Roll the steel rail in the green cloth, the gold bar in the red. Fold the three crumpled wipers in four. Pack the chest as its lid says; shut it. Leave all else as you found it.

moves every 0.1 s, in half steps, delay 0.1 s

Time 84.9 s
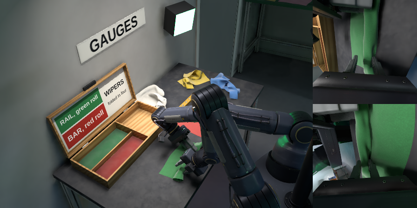C539 R531765489565562456449579535022e547691472 L512764463449578535565562456041e534642426

hold
L502498499
L502498499500500500493
hold
L502498499500500500493
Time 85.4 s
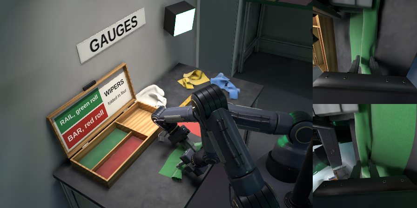C539 R531765489565562456449579535022e547691472 L512764463449579535565562455028e534642426

hold
L500498500501500502493
hold
L500496500500498500493
hold
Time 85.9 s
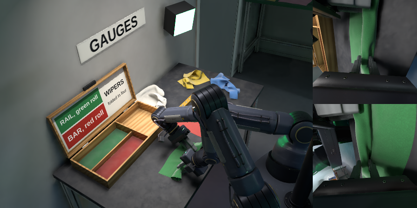C539 R531765489565562456449579535022e547691472 L512765463449579535565562455020e534642426

hold
R510498493 L505498497
R517498489 L512498492503500501500
R520498486 L517496489
R521498485 L519496488
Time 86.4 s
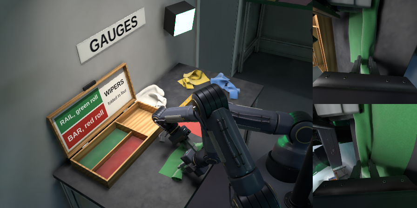C539 R531765488565562456449579535022e547690470 L513765462449579534565561455020e535642426

R521496487 L517498489
R519496488498500501510 L516498492
R512498492498500501509 L509498496
hold
hold
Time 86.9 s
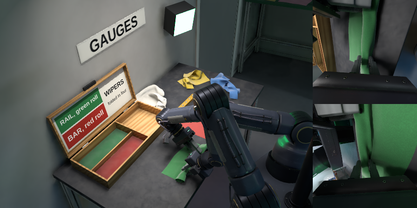C539 R536764485564562455449578536022e547686467 L518764459449579534565561455020e536642427

R502500499500498500500
L502496499
R500500500 L502496499
R494492505501500502500 L502498499499498498500
R486484512502500504511 L500498500497498495500
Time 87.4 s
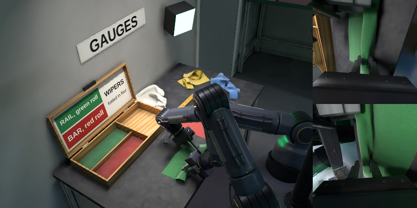C539 R536764485565562456449579535031e547686467 L517765459449579535565561455020e535642427

R482476513508500512500 L500500500492498488500
R482474513512500519500 L497504499486498480500
R488476508516500523500 L499506498483500475500e521482487
R495484503516500523500 L499504498483500475500
R498490501516500523500 L500504500484500477500e523492502
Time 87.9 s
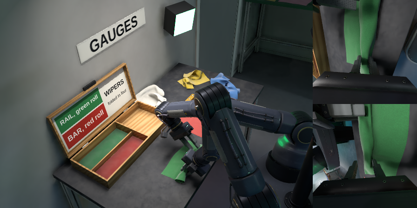C539 R532759488557572461440569541042e549678465 L517766460460588526573548451020e537638423

R500494500514500520500 L500504504488500481500
R502494499512500519500 L499504503488502481500
R504494498515500521500 L498504501484500477500e406520460
R504494498518500527500 L498506501479500472500
R503496496519500529500 L500504500480500470500
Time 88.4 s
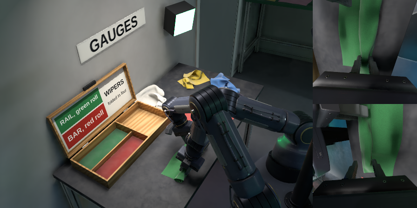C539 R531757489541587472428549549042e553666455 L516766461479597514580525446020e529639418

R504496498521500530500 L500504500479500468500
R505494497521500530500 L500504500479500466500
R505494497521498530500 L502502499477500467500
R505496497522500531500 L502500499477500467500
R505498497521500532500 L502498499479500468500
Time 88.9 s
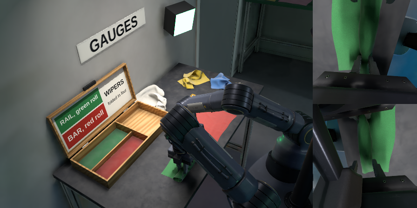C539 R532757488515598489419519555042e562654443 L515766461507600494583491444020e509650411

R505498497520500530500 L500500500479500468500
R505498497521500530500 L500500500478502469500
R505500497521500530500 L500500500478502469500
R505500497519500529500e537464506 L500500500479500470500
R504500498519500529500 L500500500481500471500
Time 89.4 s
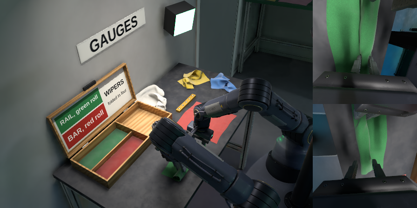C539 R533757487486599509419484556042e573644435 L514766462536590475574457449020e500665415

R504502498519500529500 L500498500481500471500
R506504499516500523500 L502498499481500476500
R509506500515500517500e531466639 L502496499483500479500
R507504501515500517500e529486656 L500494500486502480500
R499502503515500521500 L500492500487500478500
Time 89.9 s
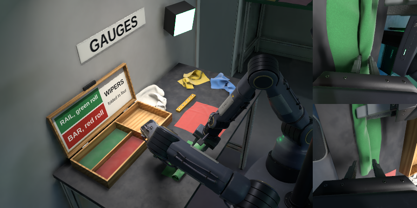C539 R534758487465591524425458551042e582633455 L513765462555574462562433459020e497679421

R493506504514500524500e494528604 L500492500487500478500
R487514502513500521500e473538572 L501494497491500487500
R485522505508500516500e464540545 L502496499
R486524507504498509500
R488520508
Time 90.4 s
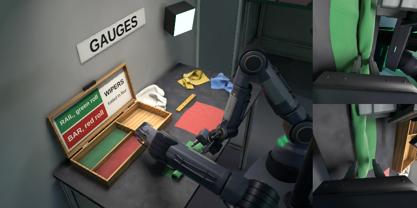C539 R532761488451581534433441545042e580639480 L513764463565562456552422466020e497687425

R494510505
R498502501
R502500499
hold
R502500499500500500493
hold
R502500499500500500493
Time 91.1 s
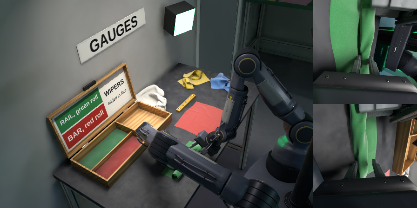C539 R530764489449579534435439544042e577643482 L513764463565562456552422466020e497687425

hold
R502498499500500500493
hold
R500498500501500502493
R500498500
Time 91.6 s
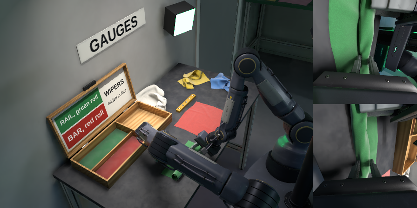C539 R530764489449579534434439544023e577643482 L513764463565562456552422466020e497687425

R500498500500502500493
hold
R500498500501500502493
R500498500501500502500
hold
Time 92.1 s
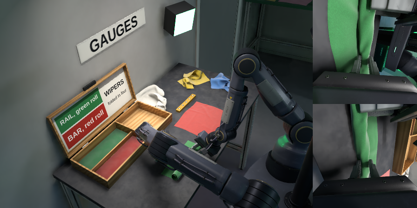C539 R530764489449579534435438544022e577643482 L513764463565562456552422466020e497687425

hold
R506496495 L509498496
R513496491 L515498490
R516498487 L521498487
R518498487 L521498487
R517498489 L521498487
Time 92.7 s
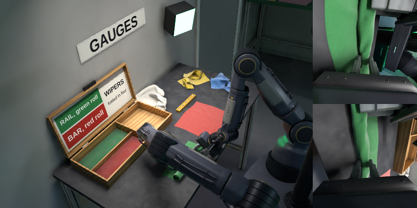C539 R533764488449579535434439544022e577643482 L515764461565562456552422466020e497686424

R513496491 L517498489501502497510
R508498494 L512496492499502498509
hold
L504498498502500499500
hold
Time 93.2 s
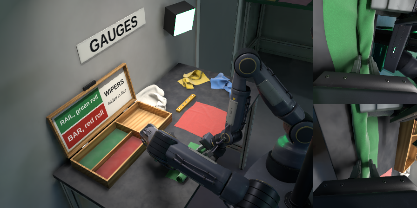C539 R536764486449579534434439544022e577643482 L518764459565562455552421466020e497684422

hold
hold
hold
L500496500
R502496499497502499500 L492490506501500502500
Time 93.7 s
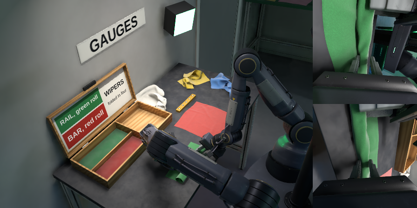C539 R535765486449579535434439544022e577643482 L518764459565562456551421466030e496684422

R502498499496502496500 L483482511503500505513
R501502502492500488500 L481476512508500512500
R499506503487500479500 L483476511513500518500
R501506502485500474500e506478450 L488480508516500523500
R504510498482500473500 L494484505516500523500
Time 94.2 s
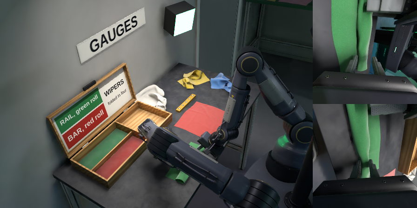C539 R535765486457585530430447548022e579640480 L514760462560569459557428461043e497678421

R505512497483500475500 L498490501513500522500
R501510497486500480500e452522332 L500494500512500519500
R496506497487500482500e450546333 L501494497512500519500
R496504500485498479500e453562374 L504494498515500521500
R496504502482500473500 L504494500517500525500
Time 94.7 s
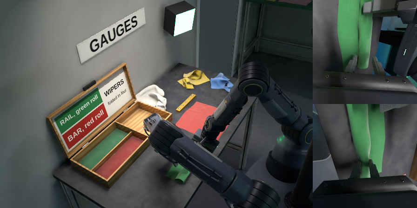C539 R534766486474595517422470554022e572641446 L513758462545584469570446453043e500666416

R499504503480500470500 L504494498519502529500
R502504504480500470500 L504494498520500530500
R502502504479500468500 L505496497521500530500
R502500504479500468500 L505496497522500531500
R502500504479500468500 L505496497521500532500
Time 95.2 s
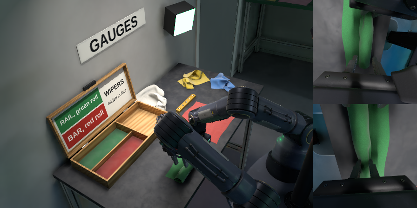C539 R533766487498600500417498556022e562655438 L514757462524596483579471446043e506652409

R502500504479500468500 L505496497521500532500
R500500504479500468500 L505498497520500530500
R499500503478500469500 L505498497520500530500
R499500503478500469500 L505498497520500530500
R501500502479500470500 L505500497520500530500
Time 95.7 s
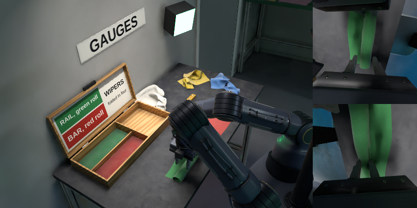C539 R532766487528594482422533553022e554666449 L515756461495600502583505444043e518640406

R501500502481500471500 L505500497520500530500
R499498503481500471500 L505500497519500529500e579476537
R498496501481500471500 L505500497518500527500
R498494501483500475500 L504502496517500525500e565496541
R501492502483500475500 L503506496517500525500
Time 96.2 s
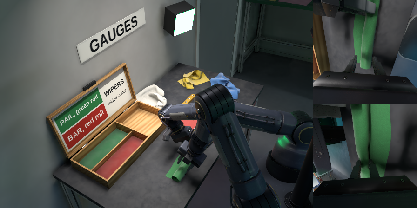C539 R531765488554576464437565543022e548681462 L515757461467592522576540448043e538632414

R500492500482502478500 L498512501516500523500
R500494500487502484500 L493516508514500520500
L490520512513500516500
L489522510510500511500
L487522511504500504500
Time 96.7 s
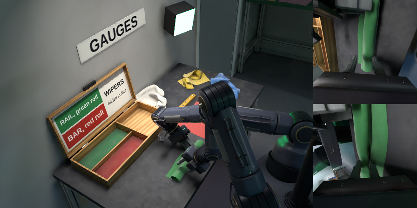C539 R531764489565562456449579535022e547692471 L515760461451581532567559454043e538638423

L490514507
L496506502
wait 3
L502498499500500500493
hold
hold
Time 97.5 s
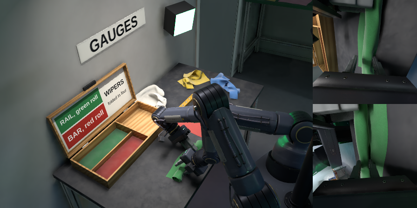C539 R531764489565562456449578536022e547691471 L512764463449579534565562456043e535642427

hold
hold
L502498499500500500493
R502496499497498499500
L500498500501500502493
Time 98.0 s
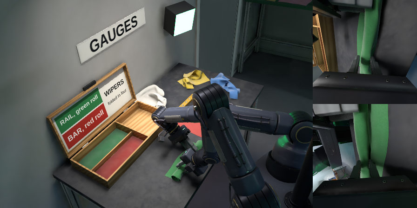C539 R531764489565562456449579536022e547691471 L512764463449579534565561455029e535642427

hold
L502498499500500500493
L502498499
hold
hold
L500498500501500502493
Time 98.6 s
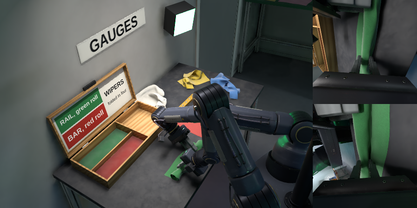C539 R531764489565561456450579535022e547692471 L513764463449579534565561455021e535642427

hold
L500498500502498499500
hold
hold
R508498494 L505498497
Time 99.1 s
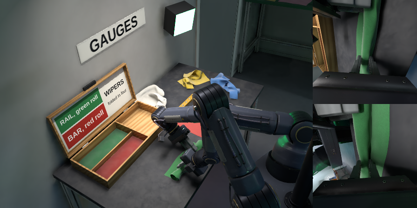C539 R531764489565561456450579535022e547692471 L512764463449579534565561455021e535642427

R515498490 L513498494
R520498486 L517496489
R521498485 L519496488
R520498486 L517498489
R517498489498498501510 L515498490
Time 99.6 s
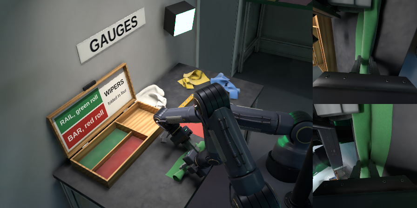C539 R534764487565561456450579535022e547689468 L516764461449579534565561455021e536641427

R512496492498498501509
hold
hold
R500500500500500500500 L502498499
R494492505501500502500 L502498499499500498500
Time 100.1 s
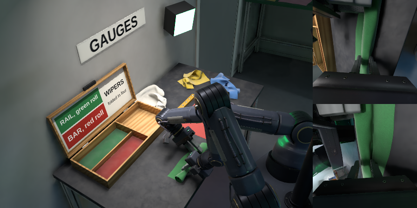C539 R536764485565561456449579535032e547687466 L517764459449579534565561455021e537641427

R485482510503500505512 L502498499497500495500
R482476513508500512500 L500500500492498488500
R484476513513500518500 L497504499486498480500
R488480508516500523500 L497506499483500475500
R493484504516500523500 L500504500483500475500
